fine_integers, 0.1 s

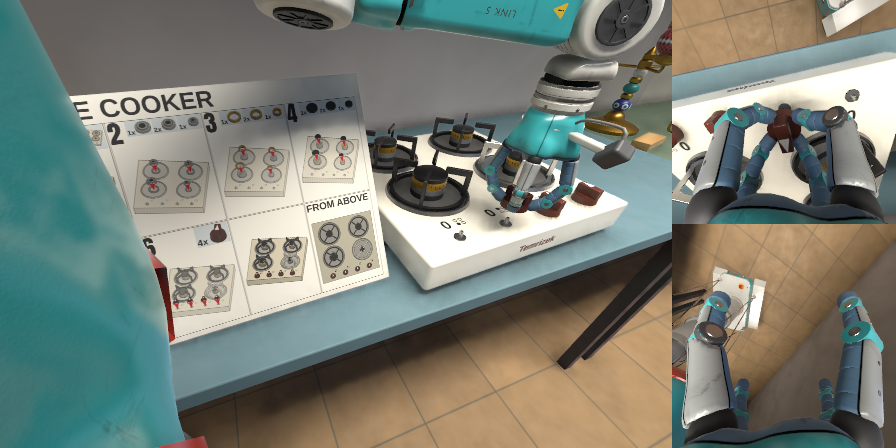R 304 -368 347, 1 1 -100, -49 -87 -1, 126, tips 0 -73 123, 72 0 123, 0 72 123, -72 0 123. L 554 184 109, 0 0 -100, -96 -27 0, 26, tips 0 20 121, 19 0 121, 0 -20 121, -20 0 121. Base. Head 52 38. Camera 130 68 338, 49 62 -61, 78 -62 0
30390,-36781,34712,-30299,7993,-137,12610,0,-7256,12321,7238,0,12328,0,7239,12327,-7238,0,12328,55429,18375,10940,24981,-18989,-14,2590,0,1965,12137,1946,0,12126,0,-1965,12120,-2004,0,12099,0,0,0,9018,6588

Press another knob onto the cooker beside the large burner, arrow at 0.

30388,-36775,34709,-30298,7994,-141,12610,0,-7253,12323,7235,0,12329,0,7235,12329,-7235,0,12329,55504,18364,10995,24967,-18993,-31,1116,0,-911,10064,-1950,-100,8732,0,2022,8685,1897,-100,8897,-8,0,-1,8998,6581
